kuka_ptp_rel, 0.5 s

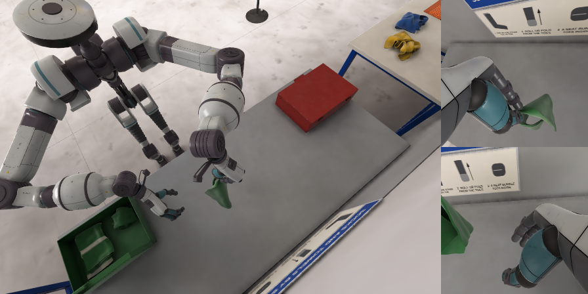R joints 95 53 -88 117 41 -51 106, 716 -76 1001, 10 58 -81, 97 -24 -5, 60, tips 21 18 153, 30 98 154, 6 98 155. L joints 113 32 -76 83 72 -106 87, 812 138 1202, -25 -22 -94, -70 -63 34, 0, tips 20 -39 152, 30 -59 154, 5 -56 153. Torso joints 498. Base. Camera 1030 34 1988, -38 20 -90, 59 80 -7

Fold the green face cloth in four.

R: PTP_REL {A1 -5.51, A2 -5.14, A3 4.11, A4 4.53, A5 -14.84, A6 -14.74, A7 21.00}
R: GRIP(60.4)
